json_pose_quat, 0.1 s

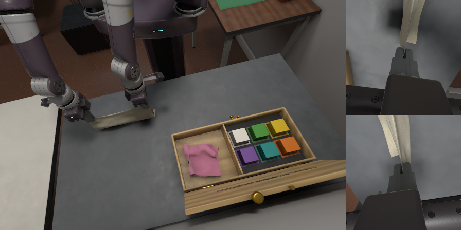R 478 -186 889, -1 0 -100, 95 30 -1, 2. L 401 32 889, -2 1 -100, -95 -32 1, 2. Base. Camera 732 252 1475, -45 -15 -88, -13 99 -10
{"right": {"position": [0.478, -0.186, 0.889], "rotation": [0.004, -0.590, -0.807, 0.003], "gripper": 0.002}, "left": {"position": [0.401, 0.032, 0.889], "rotation": [0.002, 0.812, -0.584, -0.009], "gripper": 0.002}, "base": [0.000, 0.000, 0.000]}

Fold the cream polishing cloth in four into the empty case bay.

{"right": {"position": [0.500, -0.178, 0.865], "rotation": [0.001, -0.590, -0.807, 0.001], "gripper": 0.005}, "left": {"position": [0.423, 0.040, 0.865], "rotation": [-0.001, 0.812, -0.584, -0.006], "gripper": 0.000}}
